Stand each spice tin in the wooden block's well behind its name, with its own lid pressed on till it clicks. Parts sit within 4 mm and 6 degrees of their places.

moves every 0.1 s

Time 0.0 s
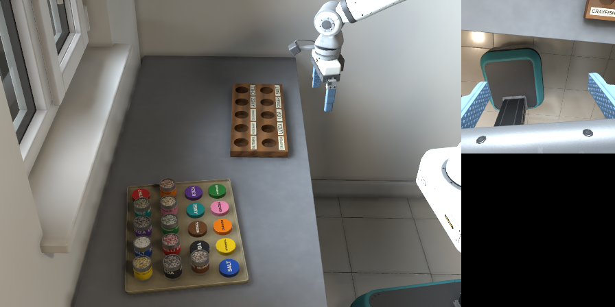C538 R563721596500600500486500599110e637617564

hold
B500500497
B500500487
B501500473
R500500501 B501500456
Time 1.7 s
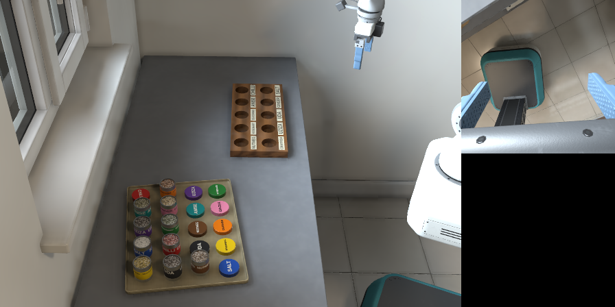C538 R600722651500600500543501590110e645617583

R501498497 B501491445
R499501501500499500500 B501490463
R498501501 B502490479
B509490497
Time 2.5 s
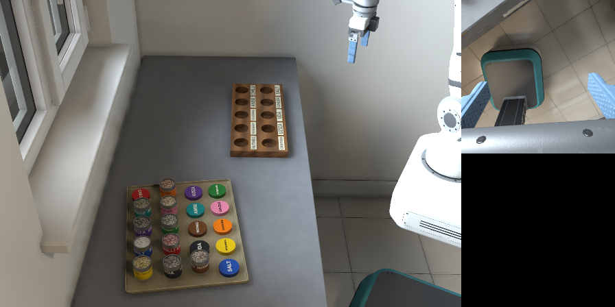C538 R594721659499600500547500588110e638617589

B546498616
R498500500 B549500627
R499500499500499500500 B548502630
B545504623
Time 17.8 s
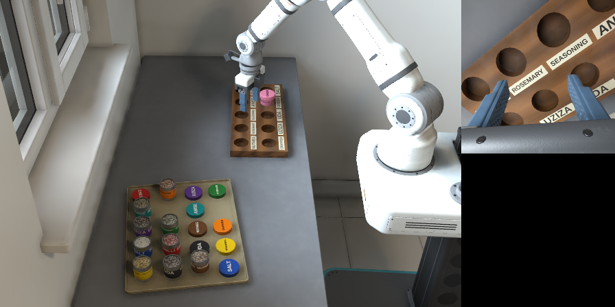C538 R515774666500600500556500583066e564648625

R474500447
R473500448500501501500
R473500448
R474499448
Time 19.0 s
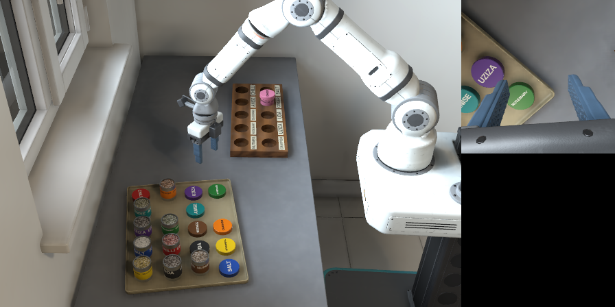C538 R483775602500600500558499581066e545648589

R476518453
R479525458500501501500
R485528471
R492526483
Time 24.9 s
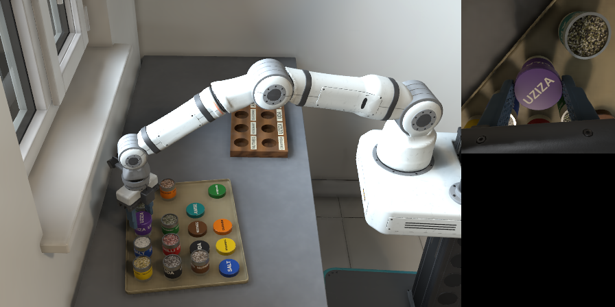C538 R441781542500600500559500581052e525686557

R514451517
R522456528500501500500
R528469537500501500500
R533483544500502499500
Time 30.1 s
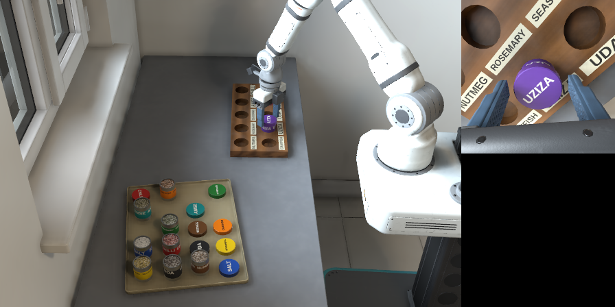C538 R532784660500600500571500571066e567646626

R498476496
R493473486500499500500
R486479474500498499500
R478489462500497499500
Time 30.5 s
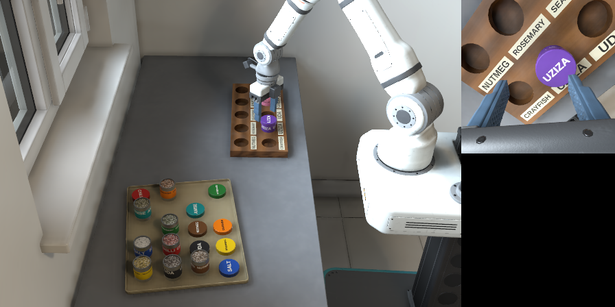C538 R528774653500600500569499572066e569640619

R474496453500496500500
R472499449499496500500
R472500449499496500500
R472500449500496500500
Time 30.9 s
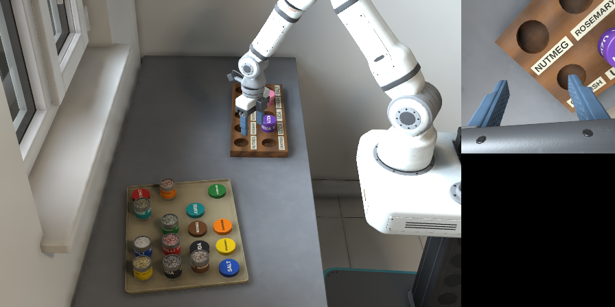C538 R516774632501600500565499576066e562638608

R472500448500496501500
R471500448499496501500
R471501449499495500500
R472503449500495500500
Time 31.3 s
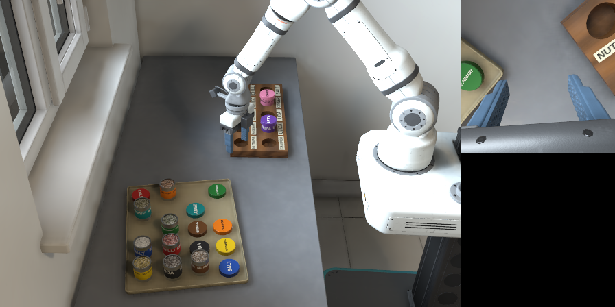C538 R504774610501600500560499580066e556639596

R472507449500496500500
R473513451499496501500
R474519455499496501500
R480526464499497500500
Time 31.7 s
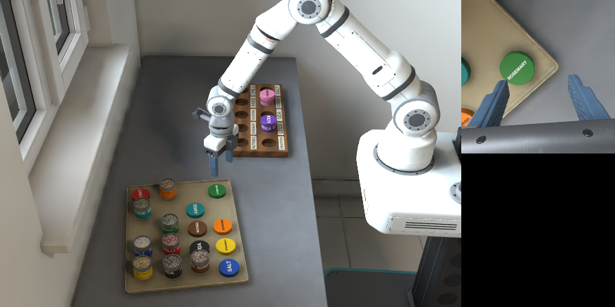C538 R494779592500600500556500583066e547645585

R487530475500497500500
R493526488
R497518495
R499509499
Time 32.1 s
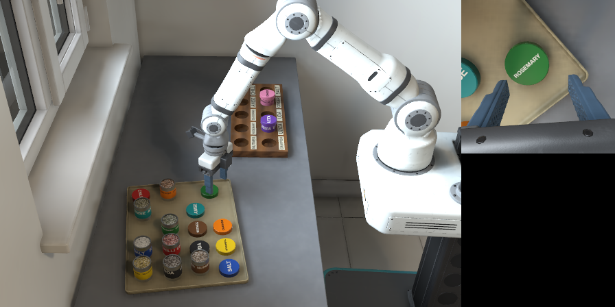C538 R490790585500600501554499584066e540653581

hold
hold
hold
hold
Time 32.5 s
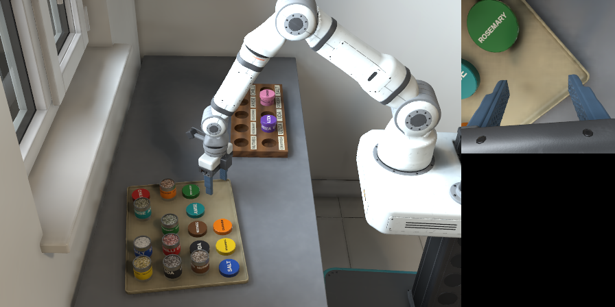C538 R490791585500600500554500584066e540653581

hold
R498500500500495500500
R495500500499489500500
R492500500499483500500
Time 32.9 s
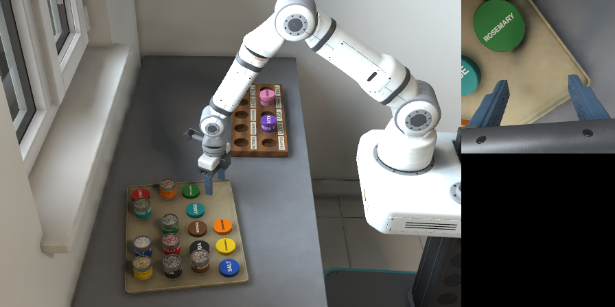C538 R489791585500600500545500590066e539654581

R490499500500477500500
R487499500500474500500
R485500500500472500500
R483500500500472500500
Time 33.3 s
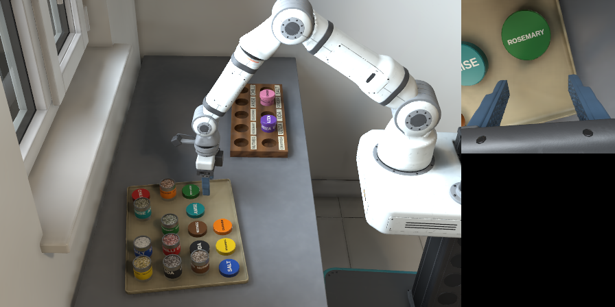C538 R484790585500600500513500599066e538656581

R483500500500471500500
R484500500500471500500
R485500500500472500500
R487500500500472500500
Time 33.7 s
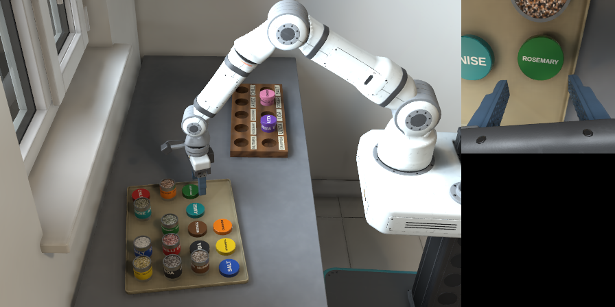C538 R477791585501600500467500594066e535659581

R489500500500472500500
R491499500500472500500
R493500500500471500500
R494500500500471501500
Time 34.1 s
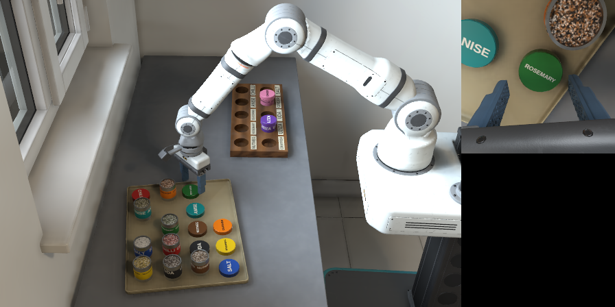C538 R473791585500600500431500573066e534662581

R496500500500472500500
R496499500500476500500
R497500500500482500500
R498500500500488500500
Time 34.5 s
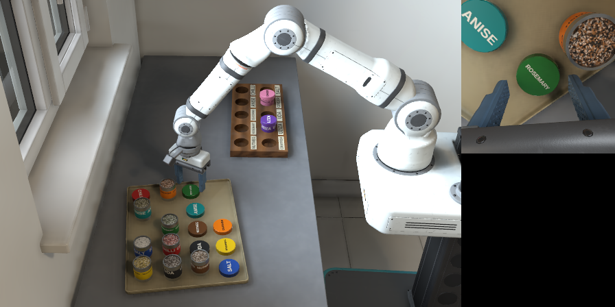C538 R472791585500600500412500548066e533663581

R499499500500493500500
R499499500
hold
hold
R501504498
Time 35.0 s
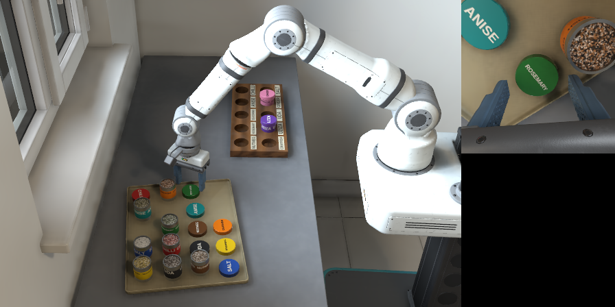C538 R471790585500600500410500544066e533663581

R501508497
R501511497
R501511498
R501508499
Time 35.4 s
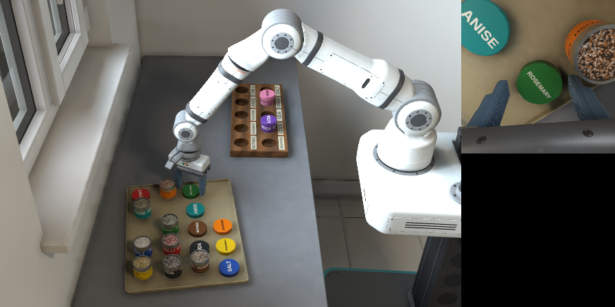C538 R472795584500600500410500544066e532665580

R500505500500500500460
R500503500500500500460
R500502500500500500460
hold
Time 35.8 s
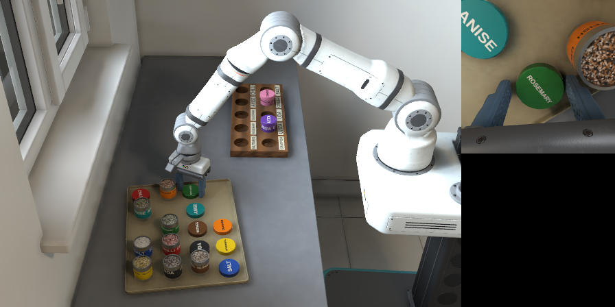C538 R472796584500600500410500544056e531666580

R500500500500500500460
R500500500500500500490
R500500500500500500490
R500500500500500500490
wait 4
R500487500
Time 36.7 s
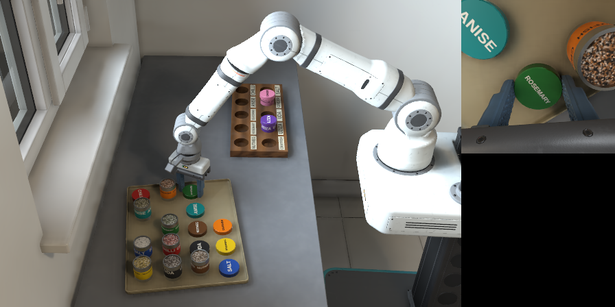C538 R472796584500600500410500544052e531667580

R500473500
R499457497
R499451492
R495455482
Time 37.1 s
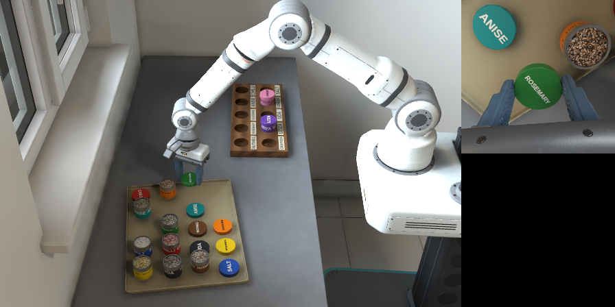C538 R471784583500600500410500544052e537657579

R492467473
R488483460
R485494450
R484501445
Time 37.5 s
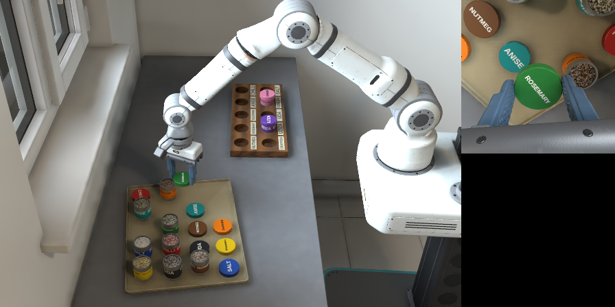C538 R467772567501600500410500544052e538655570

R484504446
R487507453
R489508462
R493509476
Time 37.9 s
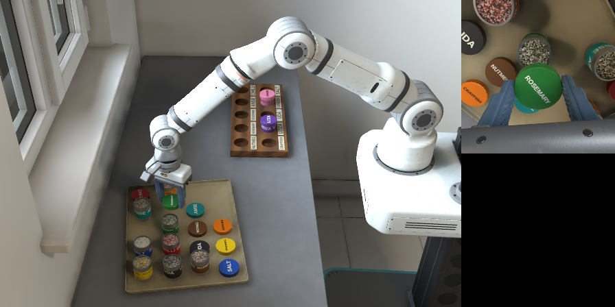C538 R461774547501600501410500544052e535661560

R496509487
hold
R500502498
hold
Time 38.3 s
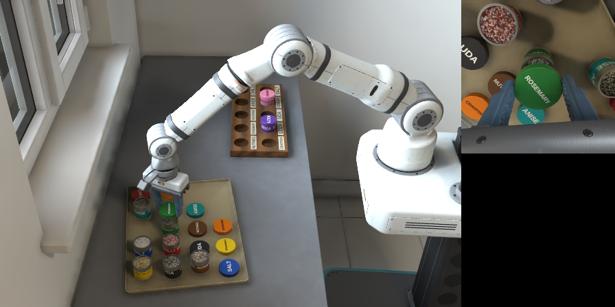C538 R460777544501600500410500544052e534664558

hold
R500507499
R500514498
R500516498
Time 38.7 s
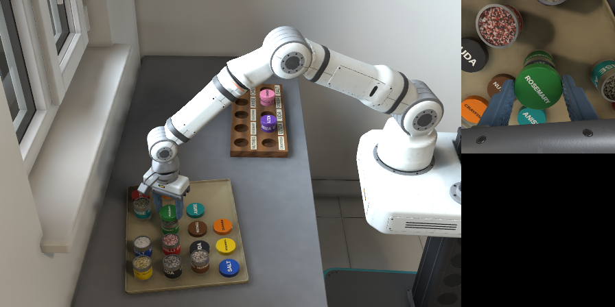C538 R460780543501600500410501544052e533666557

R500513499500500501500
R500510500
R500509500
R500509500
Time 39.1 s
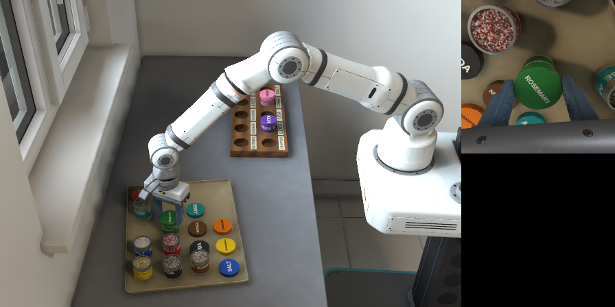C538 R460784543500600500410500544052e531668557

R500508500
R501506500
R500507500
hold
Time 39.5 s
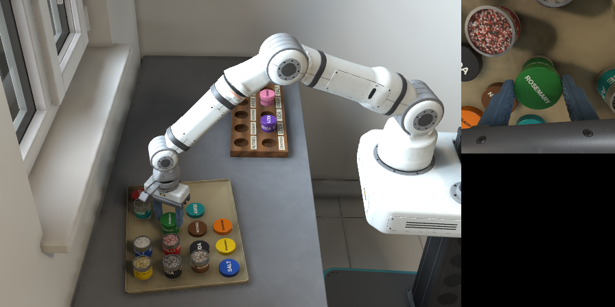C538 R460785543500600500410500544052e531669557

hold
R503496505
R506486512
R511476527
